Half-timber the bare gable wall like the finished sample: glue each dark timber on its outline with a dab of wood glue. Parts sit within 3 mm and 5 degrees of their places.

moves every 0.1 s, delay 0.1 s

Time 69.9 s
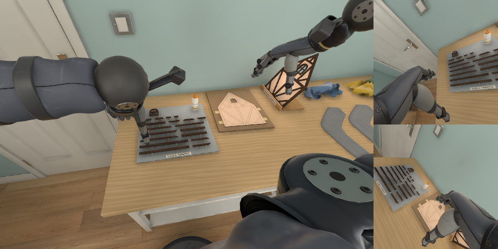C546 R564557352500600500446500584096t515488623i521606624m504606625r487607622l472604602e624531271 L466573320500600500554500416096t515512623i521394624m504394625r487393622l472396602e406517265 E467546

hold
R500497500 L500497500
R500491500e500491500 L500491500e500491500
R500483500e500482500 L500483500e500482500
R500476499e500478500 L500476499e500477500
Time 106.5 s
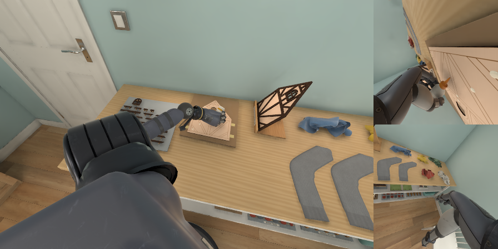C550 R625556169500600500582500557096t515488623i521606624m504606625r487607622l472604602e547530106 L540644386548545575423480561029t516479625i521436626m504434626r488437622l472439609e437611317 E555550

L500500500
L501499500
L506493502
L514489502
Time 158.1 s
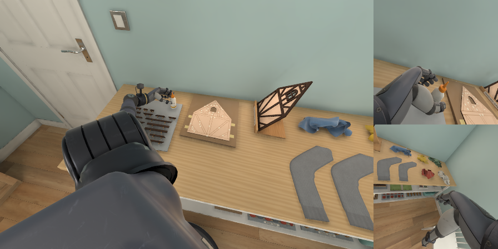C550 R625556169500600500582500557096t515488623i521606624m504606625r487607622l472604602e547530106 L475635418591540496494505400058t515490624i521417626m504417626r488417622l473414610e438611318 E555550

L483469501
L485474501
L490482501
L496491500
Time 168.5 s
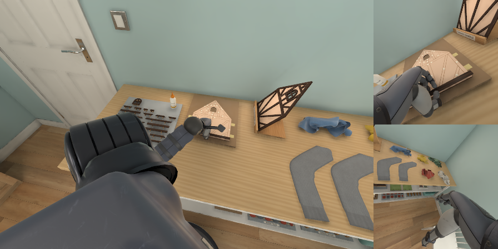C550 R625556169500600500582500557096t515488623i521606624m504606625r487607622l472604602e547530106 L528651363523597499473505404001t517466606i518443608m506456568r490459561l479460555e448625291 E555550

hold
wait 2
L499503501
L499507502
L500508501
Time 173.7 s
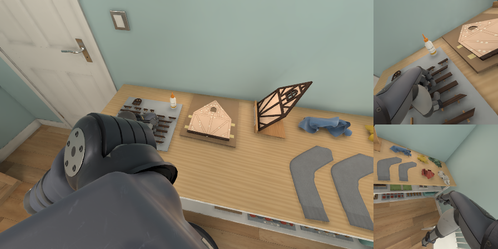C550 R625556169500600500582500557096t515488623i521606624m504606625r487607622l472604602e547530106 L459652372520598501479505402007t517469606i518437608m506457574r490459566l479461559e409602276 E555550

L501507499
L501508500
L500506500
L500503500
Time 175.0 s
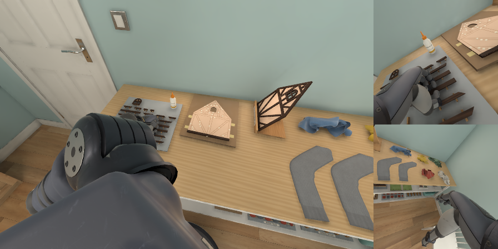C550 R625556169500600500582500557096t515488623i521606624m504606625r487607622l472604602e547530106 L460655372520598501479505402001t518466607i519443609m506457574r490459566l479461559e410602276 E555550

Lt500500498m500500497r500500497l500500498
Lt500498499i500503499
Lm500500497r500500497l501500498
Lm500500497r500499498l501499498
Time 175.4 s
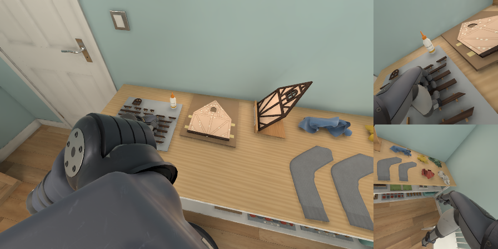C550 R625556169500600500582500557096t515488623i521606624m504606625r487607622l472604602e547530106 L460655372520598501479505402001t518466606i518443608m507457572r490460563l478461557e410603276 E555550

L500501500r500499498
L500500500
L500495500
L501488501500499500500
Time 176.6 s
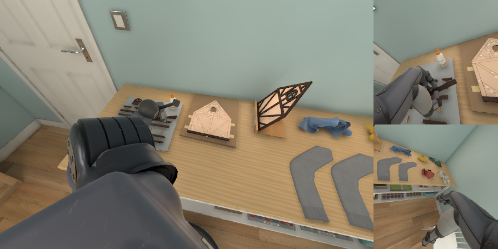C550 R625556169500600500582500557096t515488623i521606624m504606625r487607622l472604602e547530106 L478635379517598512536505407001t518466606i518443608m507457569r490459561l479460556e436621289 E555550

L538501513500468500500
L538507513500467500500e564510527
L537514512501467500500e563504522
L536520510501467500500e562500517
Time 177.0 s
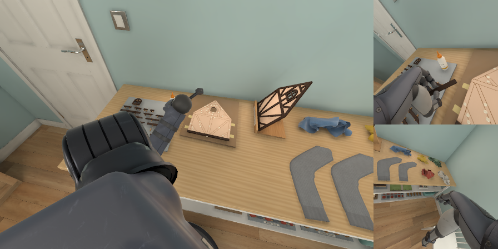C550 R625556169500600500582500557096t515488623i521606624m504606625r487607622l472604602e547530106 L493637384511598518572505430001t518466606i518443608m507457569r490459561l479460556e464626300 E555550

L531526508501469500500
L525529507500473500500
L517527504500480500500
L509521502501487500500
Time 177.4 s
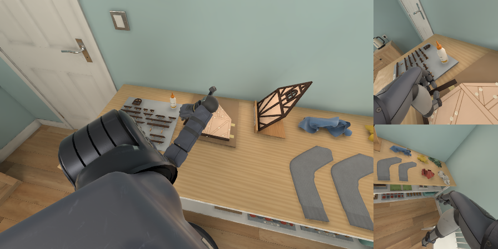C550 R625556169500600500582500557096t515488623i521606624m504606625r487607622l472604602e547530106 L505648388502598522594505467001t518466606i518443608m507457569r490459561l479460556e485624305 E555550

L503512501500494500500
L500503500500498499500
L499500500
hold
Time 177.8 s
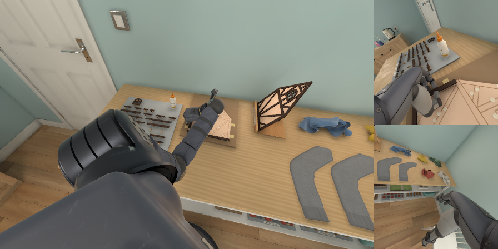C550 R625556169500600500582500557096t515488623i521606624m504606625r487607622l472604602e547530106 L506652388501597523597505476001t518466606i518443608m507457569r490459561l479460556e487623305 E555550

hold
L499502500
L498503500
L499505499501500500500
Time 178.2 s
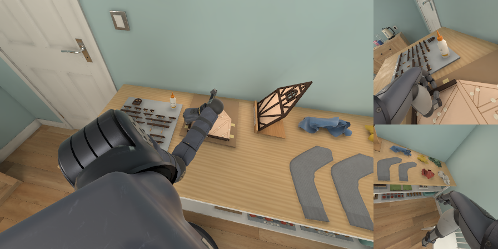C550 R625556169500600500582500557096t515488623i521606624m504606625r487607622l472604602e547530106 L506653388501597523597505475001t518466606i518443608m507457569r490459561l479460556e487623304 E555550

L500505499
L500504500
L500503500
L500501500
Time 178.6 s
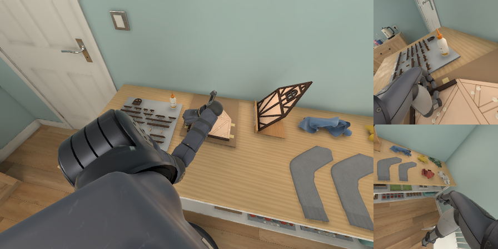C550 R625556169500600500582500557096t515488623i521606624m504606625r487607622l472604602e547530106 L506655388501597524597505475001t518466606i518443608m507457569r490459561l479460556e487624304 E555550

L500499500
L500499499
L499499498
L499500498t501497499m500499499l500500499
L500502499
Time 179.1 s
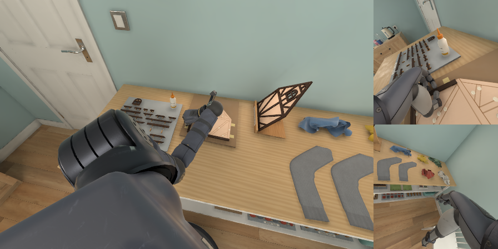C550 R625556169500600500582500557096t515488623i521606624m504606625r487607622l472604602e547530106 L506655388501597524597505475001t518466606i518443608m507456569r490459561l479459555e486624303 E555550

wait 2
L500501500
hold
Lt500498499
Lt500499500i500501500
Lt500501500i500499500
Lt500503500i500498500
Lt500504501i500497500
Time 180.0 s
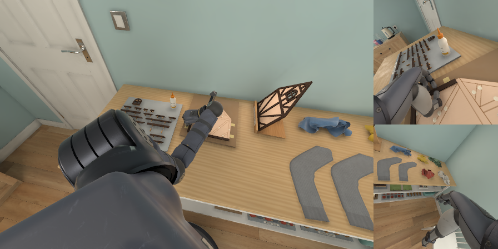C550 R625556169500600500582500557096t515488623i521606624m504606625r487607622l472604602e547530106 L506655387501597524597505475003t518467606i518442608m507456568r490459561l479459555e486624303 E555550

L500500500t500503500
L500499500
L501497500
L503494500499501499500i500498500m500500501r500500501l500500501
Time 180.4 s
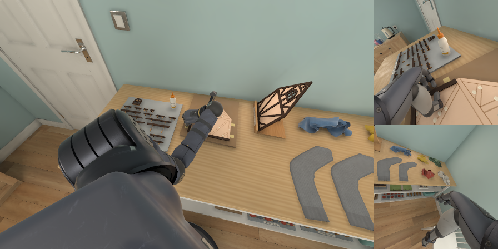C550 R625556169500600500582500557096t515488623i521606624m504606625r487607622l472604602e547530106 L506654387501597524597505475007t518469606i518440608m507456568r490459561l479459555e486624303 E555550

L508495498499501495500t500498500m500501503r500500502l500501502
L512498497498501493500m500501505r500501503l500502503
L509501497498501495500t499498500r500501503
L503502499m500500503r500501503l500500502
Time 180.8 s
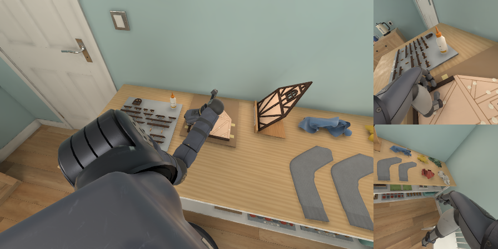C550 R625556169500600500582500557096t515488623i521606624m504606625r487607622l472604602e547530106 L510653386508597521596497474005t518468606i518438608m507457573r490460564l478461558e488624303 E555550

L500504500
L500504500l501500502
L500503500
Li499500500
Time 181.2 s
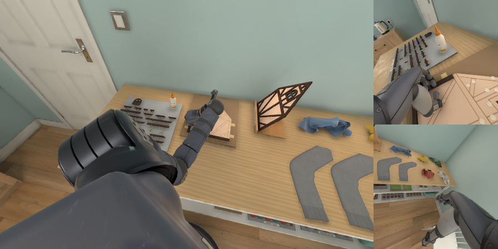C550 R625556169500600500582500557096t515488623i521606624m504606625r487607622l472604602e547530106 L510654386508597521596497474004t517467606i519439608m507457574r490460566l479461560e489624303 E555550

hold
hold
L497493501
L492484502i499499501
L478480506500502499500
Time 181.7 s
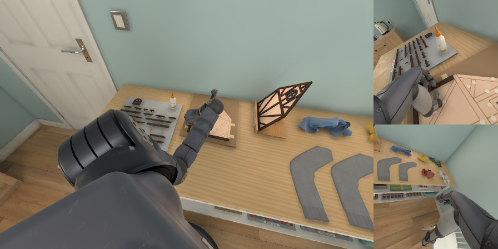C550 R625556169500600500582500557096t515488623i521606624m504606625r487607622l472604602e547530106 L509651387509597521596497474005t517467606i518439608m507457574r490460566l479461560e488623303 E555550

L462484509498505499500i500499500e472503507
L450490509494515499500i500501500e456503506
L446495508490527498500e446502503
L446498505490533497500e442500497
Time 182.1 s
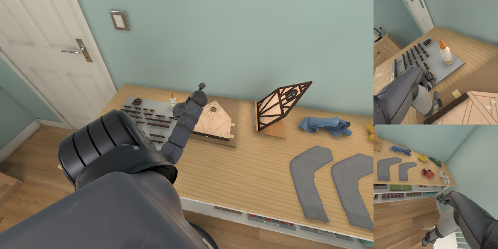C550 R625556169500600500582500557096t515488623i521606624m504606625r487607622l472604602e547530106 L490646390514598510588492453005t517467606i518439608m507457574r490460566l479461560e471625305 E555550

L449499502492535497500e441497493
L454500500496535497500e443493488
L459501500499536497500
L465503499502536497500
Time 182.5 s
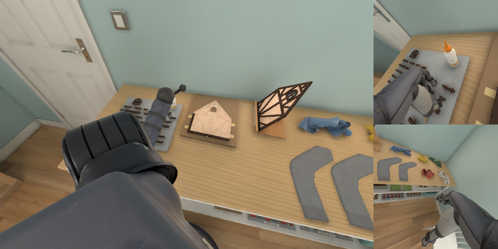C550 R625556169500600500582500557096t515488623i521606624m504606625r487607622l472604602e547530106 L469647390519598493552484416004t517467606i518439608m507457574r490460566l479461560e446622301 E555550

L471504499505535497500
L479506499509534497500
L488508499511533498500
L497511498512530498500
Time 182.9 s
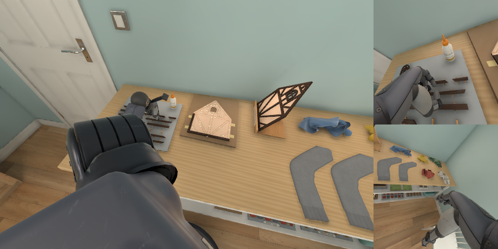C550 R625556169500600500582500557096t515488623i521606624m504606625r487607622l472604602e547530106 L460649390519598496497496400004t517467606i518439608m507457574r490460566l479461560e430617293 E555550

L504513499512525498500
L504510499508515499500
hold
hold
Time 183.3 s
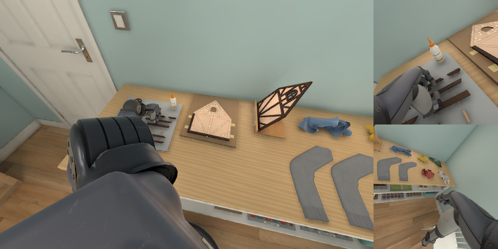C550 R625556169500600500582500557096t515488623i521606624m504606625r487607622l472604602e547530106 L461652390520598501479506402004t517467606i518439608m507457574r490460566l479461560e425614289 E555550

hold
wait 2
L500502500
L501505500
L501507500
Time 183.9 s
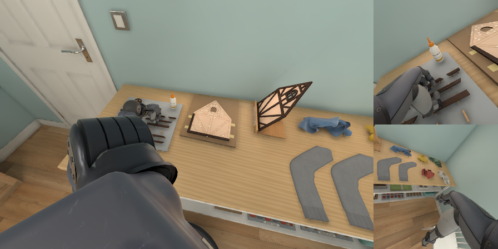C550 R625556169500600500582500557096t515488623i521606624m504606625r487607622l472604602e547530106 L461653390520598501479505402004t517467606i518439608m507457574r490460566l479461560e426615289 E555550

L500506500
L500504499
hold
hold
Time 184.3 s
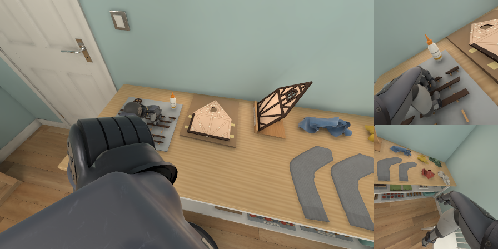C550 R625556169500600500582500557096t515488623i521606624m504606625r487607622l472604602e547530106 L461655389520598501479506402004t517467606i518439608m507457574r490460566l479461560e426615288 E555550

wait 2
Lt501496500i501505500
Lt500496500
Lt500496500i501505500
Li501505499
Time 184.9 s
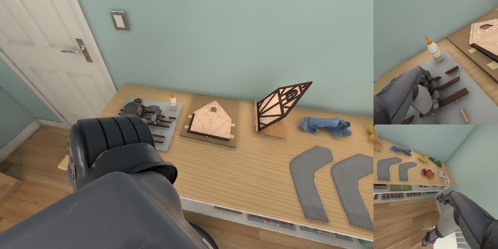C550 R625556169500600500582500557096t515488623i521606624m504606625r487607622l472604602e547530106 L461655389520598501479505402000t518464606i519443608m507457574r490460566l479461560e426615289 E555550

Lt500503500i500501499
Lt500500499i500502498m500500499r500500499l500499499
Lm500500497r500500497l500500498
Li500502499l500500497
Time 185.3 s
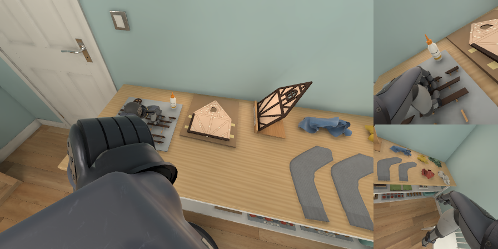C550 R625556169500600500582500557096t515488623i521606624m504606625r487607622l472604602e547530106 L461655389520598501479505402000t517465606i519445607m507457573r490460565l479461559e426615288 E555550

Lm500500497r500500497
Lm500500497r500499498l500499498
Lt500498499
L500497500r499499499l500499498
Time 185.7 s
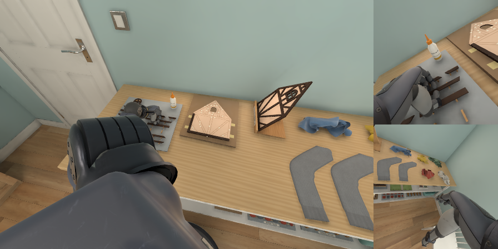C550 R625556169500600500582500557096t515488623i521606624m504606625r487607622l472604602e547530106 L461655389520598501479505402000t517465606i519445607m507457569r491460562l479460556e426615288 E555550

L501491500
L509485500500501500500
L521481499500504500500
L535483498499511500500
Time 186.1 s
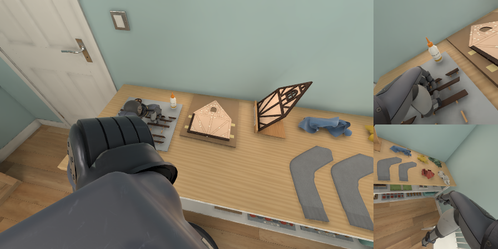C550 R625556169500600500582500557096t515488623i521606624m504606625r487607622l472604602e547530106 L466650389520598501477505403000t517465606i519445607m507457569r490459561l478460555e426615290 E555550

L547488497499520499500
L556493496499527499500
L561496495499530499500
L562499495499532499500
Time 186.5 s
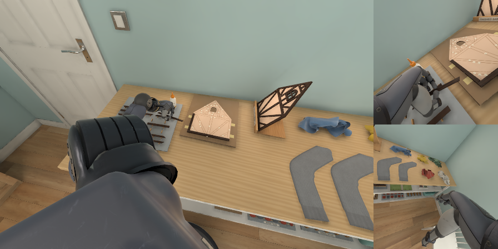C550 R625556169500600500582500557096t515488623i521606624m504606625r487607622l472604602e547530106 L485646387519598493448504414000t517465606i519445607m507457569r490459561l478460555e427612303 E555550

L562502495499533498500
L557505495499532498500
L550508495499530499500e530497534
L539510497500524499500
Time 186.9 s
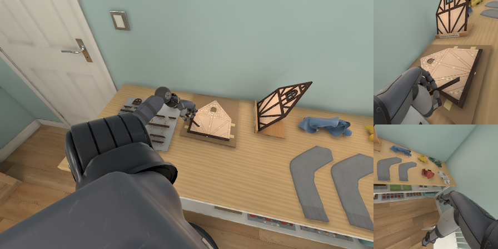C550 R625556169500600500582500557096t515488623i521606624m504606625r487607622l472604602e547530106 L510647384515597483415504448000t517465606i519445607m507457569r490459561l478460555e437609320 E555550

L526512498500516498500
L514511498500509499500
L506505499
hold
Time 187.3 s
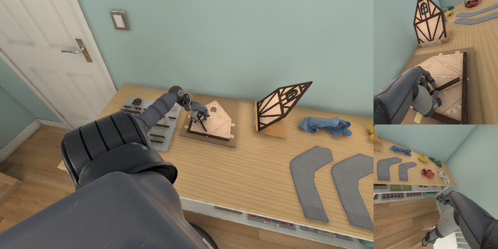C550 R625556169500600500582500557096t515488623i521606624m504606625r487607622l472604602e547530106 L520652383512597480406505468000t517465606i519445607m507457569r490459561l478460555e444609325 E555550

L500500500
hold
L500501500500501500500
L501503499501502500500
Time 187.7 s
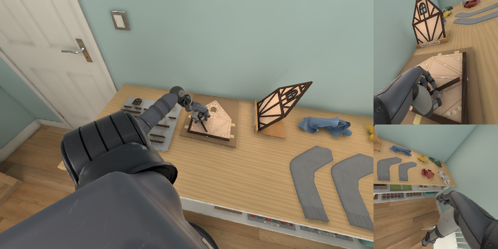C550 R625556169500600500582500557096t515488623i521606624m504606625r487607622l472604602e547530106 L520652383512597480405505468000t517465606i519445607m507457569r490459561l478460555e444609325 E555550

L501505499
L500506499
L500505500
L500504500
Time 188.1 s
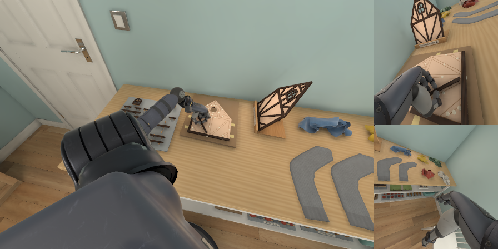C550 R625556169500600500582500557096t515488623i521606624m504606625r487607622l472604602e547530106 L520654383512597481405505469000t517465606i519445607m507457569r490459561l478460555e444610324 E555550

L500502500
L500499500
L499498499
L498499498
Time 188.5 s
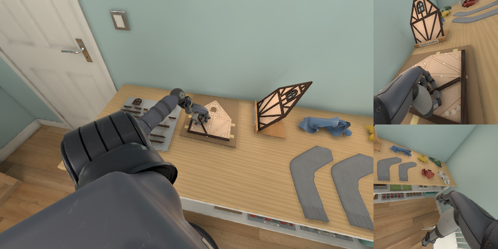C550 R625556169500600500582500557096t515488623i521606624m504606625r487607622l472604602e547530106 L520655383512597481405505469000t517465606i519445608m507457569r490459561l478460555e444610324 E555550

L497500498
L498501499i500503499
L499502500
L500502500
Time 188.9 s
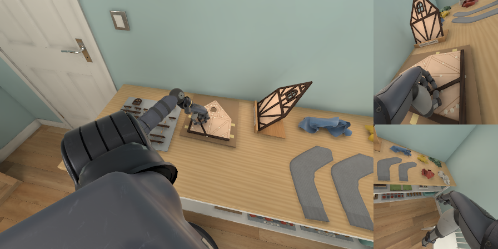C550 R625556169500600500582500557096t515488623i521606624m504606625r487607622l472604602e547530106 L520655383512597481405505469000t517465606i519445608m507457569r490459561l478460555e444610324 E555550

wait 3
Lt500499500i500502499
L500500500t500501500i500501500
Lt500502500i500498500
Lt500503501i500497500
Lt500504500i499495500
